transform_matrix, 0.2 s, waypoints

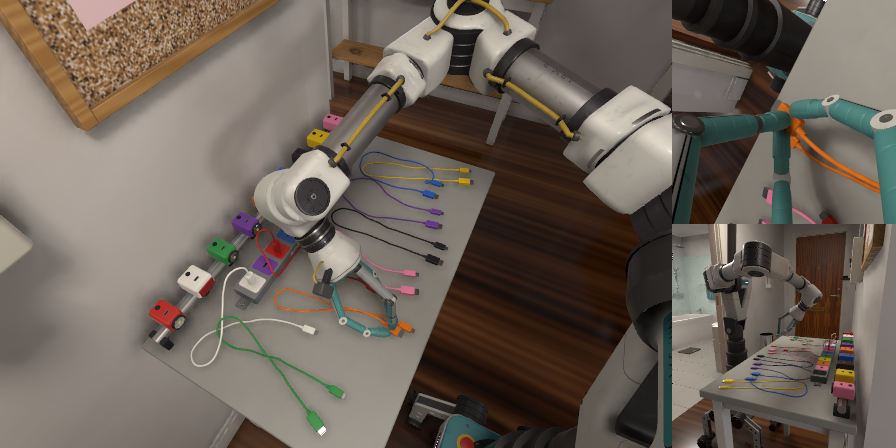R 337 -58 69, -66 6 -75, 75 -7 -66, 5, tips 0 0 197, 12 5 199, -12 4 199. Base. Camera 277 201 681, 32 -53 -79, -88 -47 -4
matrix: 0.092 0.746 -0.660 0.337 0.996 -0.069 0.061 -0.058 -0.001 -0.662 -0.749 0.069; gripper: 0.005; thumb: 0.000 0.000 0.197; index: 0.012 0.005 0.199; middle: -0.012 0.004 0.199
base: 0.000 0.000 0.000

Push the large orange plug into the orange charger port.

matrix: 0.084 0.840 -0.536 0.347 0.996 -0.073 0.042 -0.072 -0.004 -0.537 -0.843 0.118; gripper: 0.000; thumb: 0.000 0.004 0.195; index: -0.006 0.000 0.192; middle: 0.007 0.000 0.192
base: 0.000 0.001 0.000
